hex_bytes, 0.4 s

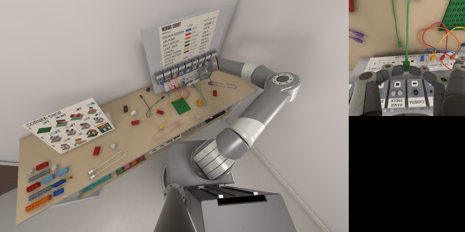R 206 745 770, -24 87 42, -91 -6 -40, 9, tips 0 -19 158, 30 122 159, 0 14 160, -30 124 157. Base. Head -4 62. Camera 924, 0 88 47, 100 0 0

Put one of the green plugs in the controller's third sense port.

9C547269CA967A1CADFFF800800800800800800800800800800800800800800800800800
